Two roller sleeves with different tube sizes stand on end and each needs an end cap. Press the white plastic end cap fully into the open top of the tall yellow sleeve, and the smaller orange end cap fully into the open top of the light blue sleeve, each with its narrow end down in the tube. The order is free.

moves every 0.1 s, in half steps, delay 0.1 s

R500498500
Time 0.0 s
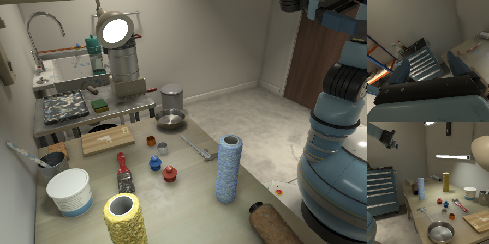C532 R595519368535517408410533471094e667467466

R496506500
R487518505502502499500
R467540511503504496500
R448564518503506494500
R431582525507508492500
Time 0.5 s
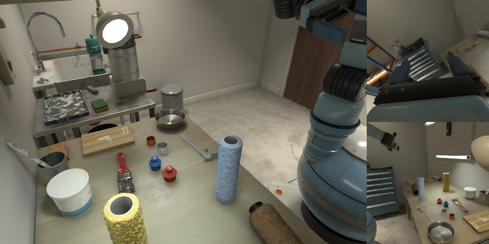C532 R590526369534517408410535474094e663466463

R426588532508510489500
R419592536509512488500
R416592538512516484500
R416588542513518482500
R415584545512520480500
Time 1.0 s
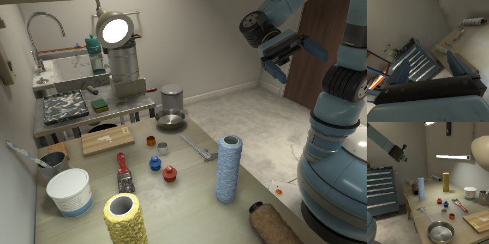C532 R568550379525521406413547487094e641468452

R414584548513524479500
R414582551516528475500
R413578553515532473500e430526477
R411576554515536473500
R411574554514540476500
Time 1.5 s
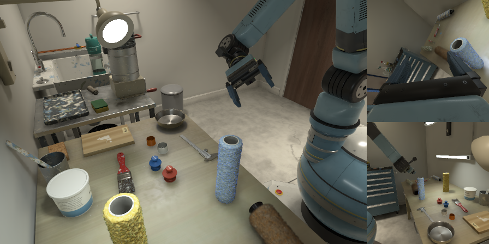C532 R545573392507529405426566515094e619474445

R409572558514544481500
R409572562516544487500
R407572563517544497500
R405570564519540510500e455526484
R407568563526536522500e458528478
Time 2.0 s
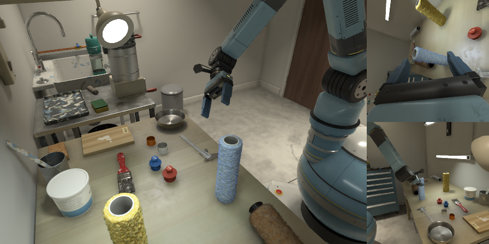C532 R520593409475542413447569549094e603481443

R410568560532528533500e459528475
R414564559539520540500e456532474
R417564556544512542500e453538469
R420562554548506540500e449544462
R425560546544502533500e449548462
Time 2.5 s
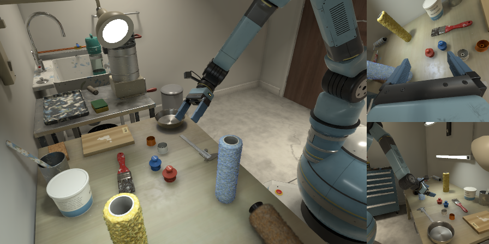C532 R496612425445554436442531576094e591490436

R435552539535500526500e451548466
R451538527526500518500
R468522516516500512500
R486510508508500507500
R495502503
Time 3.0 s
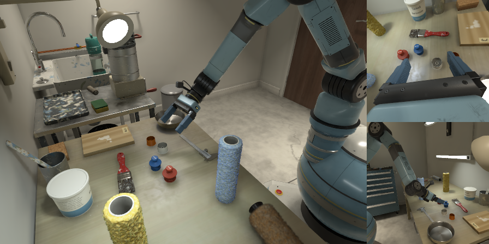C532 R483624433435557450439501580094e579501429

hold
hold
hold
hold
hold
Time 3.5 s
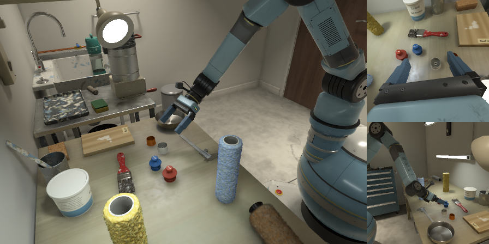C532 R482624433435557450439500580094e579502428

R502494499
hold
hold
hold
R494512501500500500471
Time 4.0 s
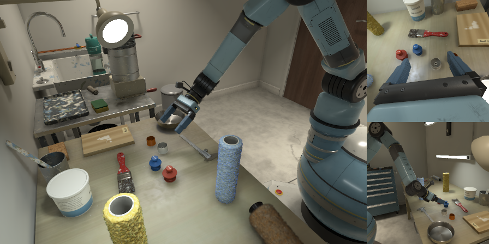C532 R482623433435557450439500580094e579501429

R488532502
R478558501
R472572499e442566487
R469576499e444570486
R476566498e455562489
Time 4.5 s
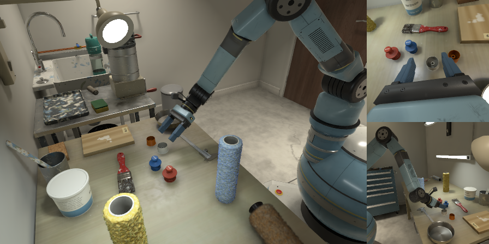C532 R477637433435557450439500579065e570511427

R482552496
R487540493
R493524495
R498514497
R499504498
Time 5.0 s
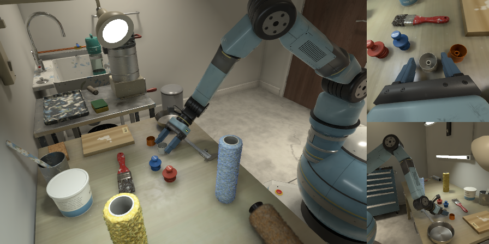C532 R473649432435557450439500580065e561523425

hold
hold
hold
R502496499500500500476
hold
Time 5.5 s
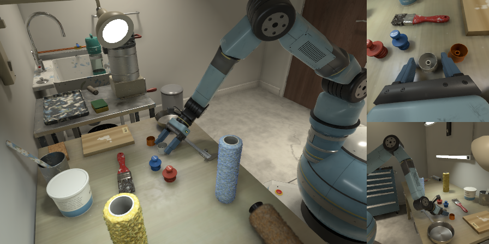C532 R473650432435557450439500580065e561524425

hold
hold
hold
hold
R501496502504500495500
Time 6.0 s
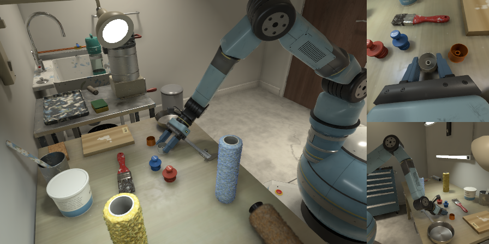C532 R473650432435557450439500580044e561523425

R501494502509500488497
R502492499517500477500
R503490498526500465500e529472474
R504488500532502459497e530482456
R504490503532502459500e524498448
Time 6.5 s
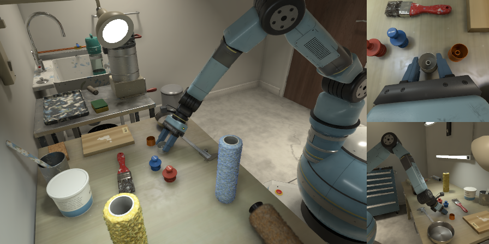C532 R473649432449576460439501579044e565519423

R502490503532502459500e514518439
R502494503533502456500e506542425
R504496503535502453500e497570412
R506498503539502446500e486594414
R506498503541502443500
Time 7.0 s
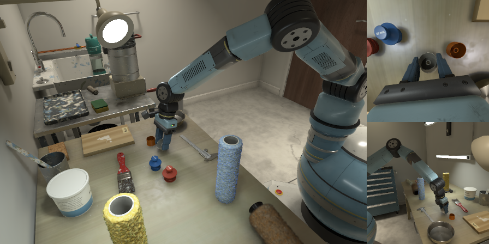C532 R473647433484598488441501581044e568526405

R507502505545502441500
R509504504543502442500
R508506502540502445500
R506506503534502451500
R505508502528502459500
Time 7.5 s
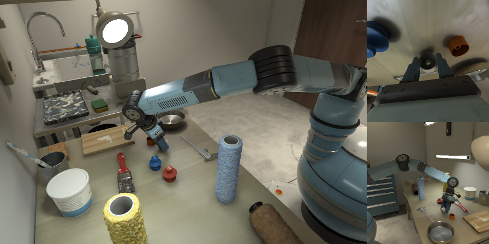C532 R475648434534590525442499581044e559556396

R505506504517502470500
R504504500512502480500
R504500500506502490500
hold
R503498501499500498500
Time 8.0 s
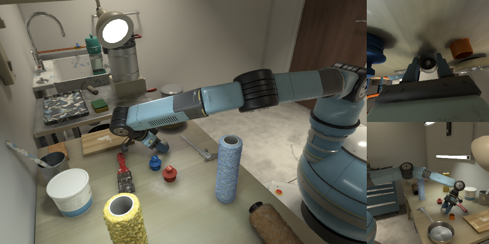C532 R475649434551578536443499582044e551573401

hold
R501498502
R501498502500500500511
hold
hold
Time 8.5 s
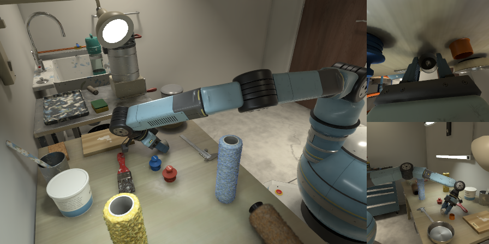C532 R475650434552577536443500582045e551573401

hold
hold
hold
R502496499496500505500
R502494499491500512500
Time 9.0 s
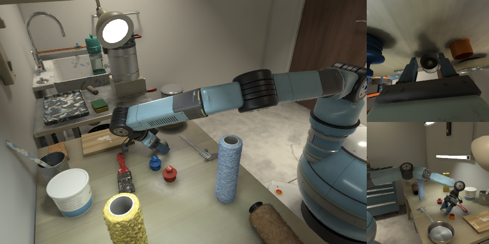C532 R475650434552578536443500582055e551573401

R502494499482500526500e528442473
R500494500472500541500e542408465
R502492499465500552500e553382472
R503492501462502558500e556370489
R505494502458500560500e551370513
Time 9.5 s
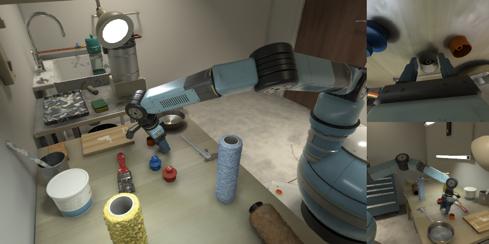C532 R475649434523596515443501582055e559555395

R506494503458500560500
R505494504462500558500
R505494504464500554500
R505496504467500548500e506420602
R505496504472502541500
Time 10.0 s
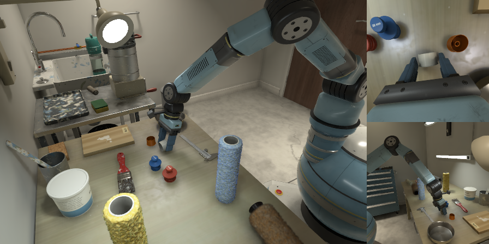C532 R477649435471593479443501582055e569522409

R503498501473500538500
R501498502473500538500e485492554
R500498500473500538500e480514525
R499498498475500537500
R497496502479500532500
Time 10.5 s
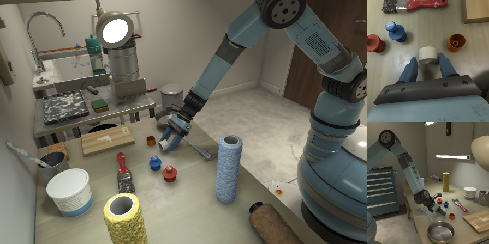C532 R477649435442570459443501582055e566516426

R498498501487500521500
R500498500493500513500
R500496500497500506500
hold
hold
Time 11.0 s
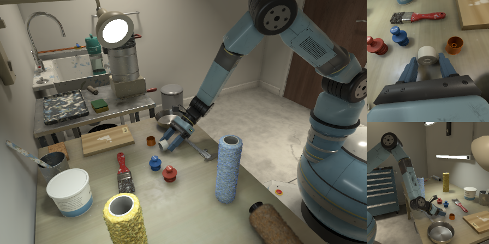C532 R477649435432557454443500582055e562520428

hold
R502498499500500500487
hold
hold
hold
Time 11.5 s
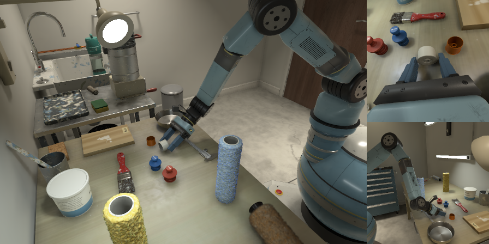C532 R477649435432557454443500582049e562520428

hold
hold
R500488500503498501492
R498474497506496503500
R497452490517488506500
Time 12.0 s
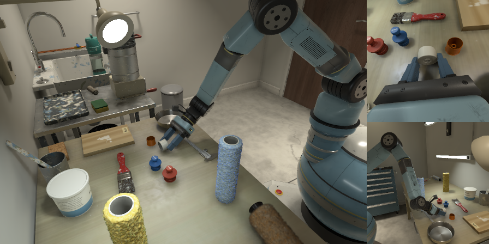C532 R477648435433558454443499582047e563520428

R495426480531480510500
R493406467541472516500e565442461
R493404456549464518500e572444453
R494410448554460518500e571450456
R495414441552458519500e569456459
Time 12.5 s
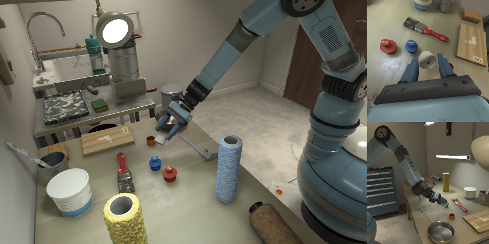C532 R475628427436564458427465559048e576507420

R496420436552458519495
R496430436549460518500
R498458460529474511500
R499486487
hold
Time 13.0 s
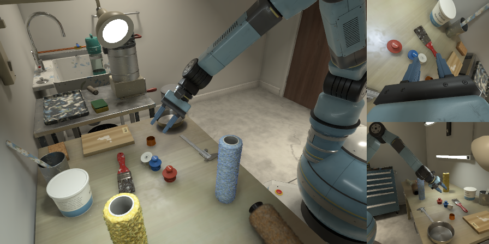C532 R474612414439570464422440517042e591498412

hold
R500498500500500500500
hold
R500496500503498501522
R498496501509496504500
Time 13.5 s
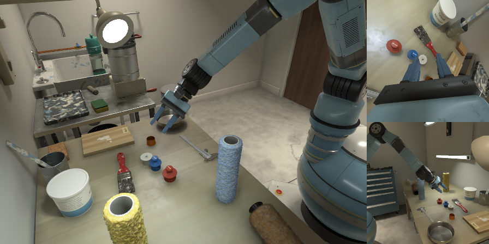C532 R474612414439570464422440516042e591499412

R497498502520490507500
R492500502534480508500
R487502505547472510500
R485504506554468511500
R483506507557466507500e503526452
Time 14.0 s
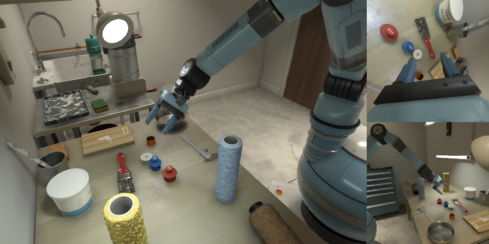C532 R471613415438575475426434485064e592500407

R483510507559464504500e499536445
R482516505560464501500e497542442
R482518505558464497500e495552438
R482522505558464493500e493564430
R481526504556464489500e490578425
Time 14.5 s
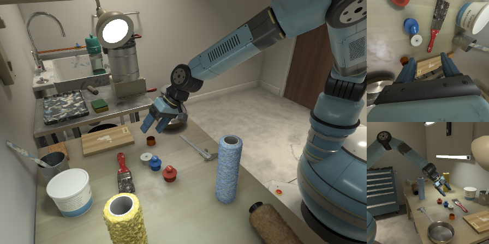C532 R466617417443582498442457431064e592510393

R481532499551468485500e488584429
R485538494544472485500e484582443
R490536494533478486500
R493528492522486490500
R495518496510492494500
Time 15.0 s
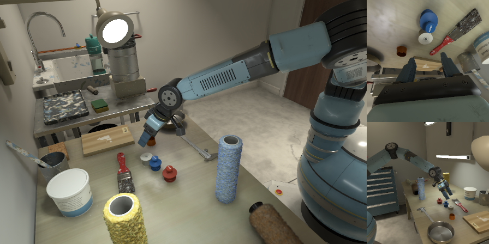C532 R462627416452586517461496408064e588530377

R499508498
R501498502502500499500
hold
hold
R498516501498500501494
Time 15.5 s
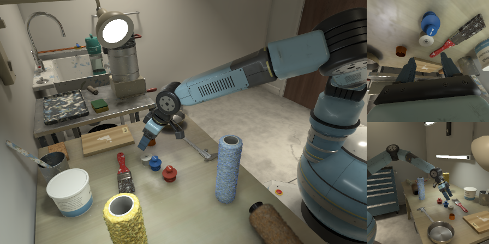C532 R462629415453586519463501407064e587534375

R494538501
R491556505
R492564502
R492558502e477536499
R492546502
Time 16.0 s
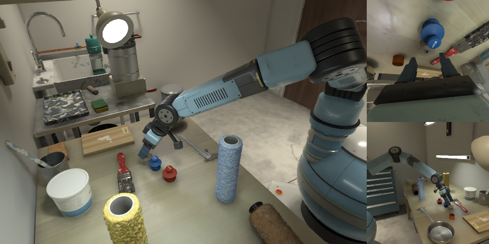C532 R460642416453586519463500407058e583538377

R496530500
R499516503
R500504500
hold
R500498500
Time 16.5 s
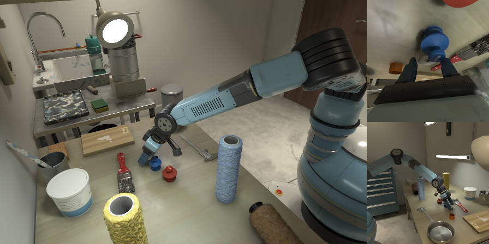C532 R459648416453586519463500407058e579543377

hold
R500496500501500502484
hold
R502496499500500500500
hold
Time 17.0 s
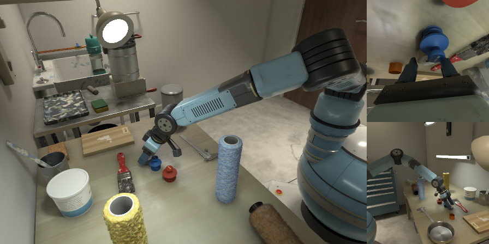C532 R459648416452586519463500407052e580544376

hold
hold
R501494502
R496482505501500502494
R488462507499498503500
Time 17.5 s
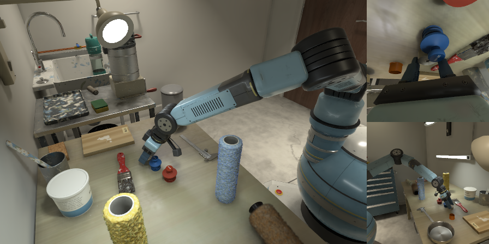C532 R459648417452586519463500407046e579543377

R479428500500494504500
R476398490500490509500e519454510
R480382463501488513500
R487382441499486514500
R497386421500484516500
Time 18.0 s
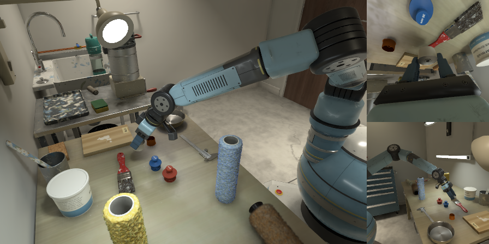C532 R453625412444582515470497405046e584534379

R504394408500484516500
R509404397501482513500e558468477
R513412392501482513500e559476474
R518422385501482513500e557480475
R520426381501482513500e555484476
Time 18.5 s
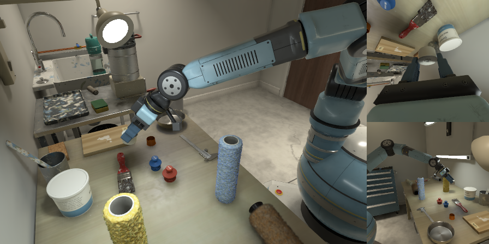C532 R455599386433574505486495401046e599523375

R523436377501482511500e552492473
R525442376502482512500e548500471
R525450373504482511500e545508470
R528458370503482510500e541514468
R528468370503482510500e536522466
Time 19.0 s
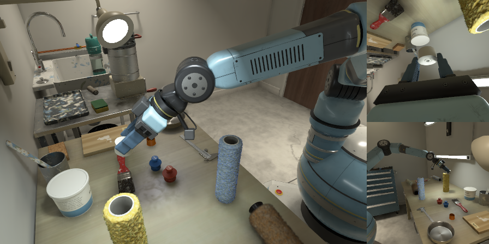C532 R461584353425566495503497400046e612521367

R527478372503484510500e533528465
R523494386503486510500e525534467
R520504409502488508500e517532472
R513510438
R509508463499496503500
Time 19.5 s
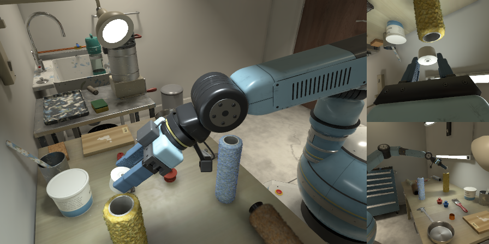C532 R468582324422561487516500401046e620529358

R505504484
R503498496
hold
hold
R491510500502500499500
R482522501
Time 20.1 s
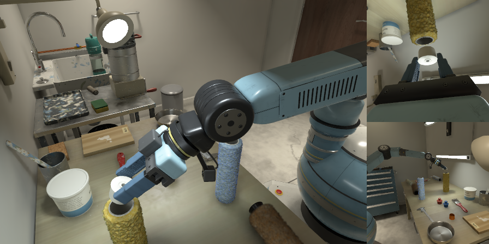C532 R468583320421560486517500402046e621531357

R485526502
R498518501
R503514498
R504508500501500497500
R505504502502500495500
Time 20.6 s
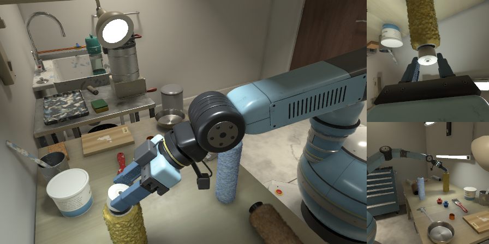C532 R466589321422561486517500402046e618534356

R507502501501500493500
R506502499502500487500
R504500500502500483500
R501500502504500482500
R498498501504500482500
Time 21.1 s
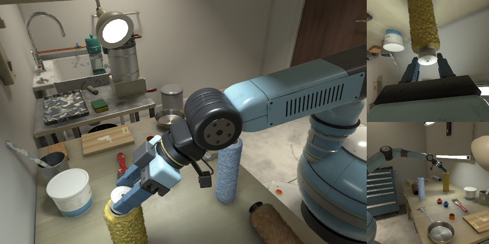C532 R467590321428568487517500402046e616534357

R497500499504500482500
R498500501503500480500
R499500498504500482500
R497500499502500483500
R497502499501500486500
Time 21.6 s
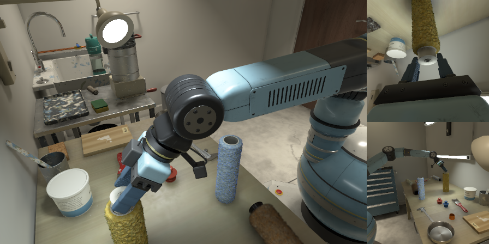C532 R467591321440580490517501402046e607536361

R497502502502500487500
R499504498503500489500
R498500501502500492500
R497502499
R496502500
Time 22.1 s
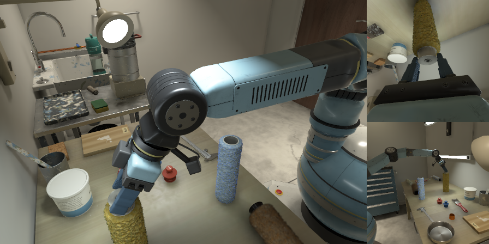C532 R466592320450586492517501402046e600538364

R499504498
R499504498500500500500
hold
hold
R500498500
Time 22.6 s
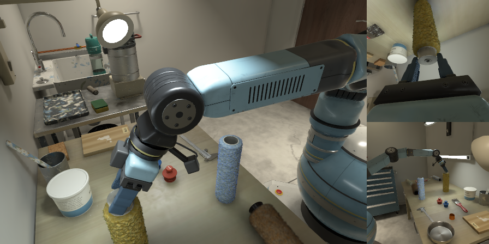C532 R465592320450586492517500401046e598538364

hold
hold
R502498499
R502498499500500500510
hold
hold
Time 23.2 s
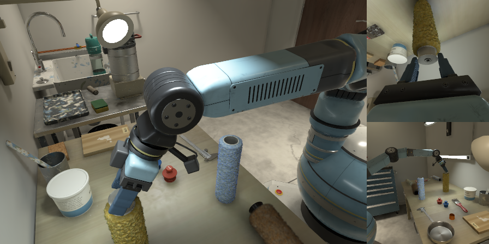C532 R465592320451587492517500401054e598538364

hold
hold
R500490500
R501482502
R496476500500502500500
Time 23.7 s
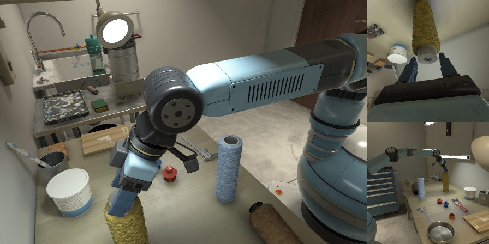C532 R465591320450586492517500401056e598538364

R489476497
R489484497
R496490500
hold
hold
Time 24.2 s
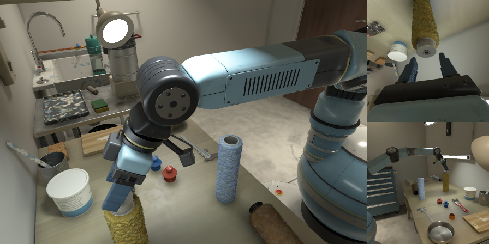C532 R463587320451587492516500401056e596539366

hold
R502498499500500500462
hold
hold
R500496500
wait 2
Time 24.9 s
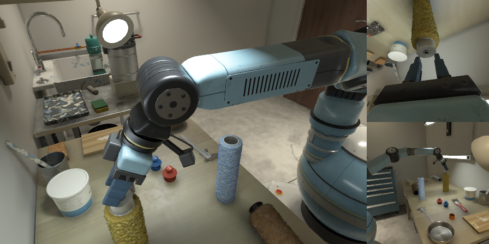C532 R463587320451587492516500401030e596539366

hold
hold
hold
R502504499
R502514499
R502520499
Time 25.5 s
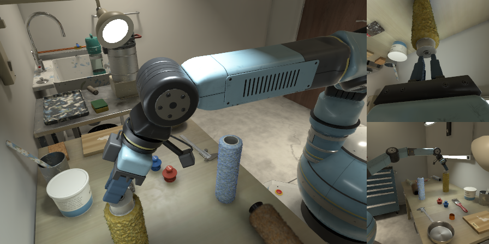C532 R463588320451587492516500401018e596539366

R501522502
R500528500500500500500
R502528499
R502528499
R500528500
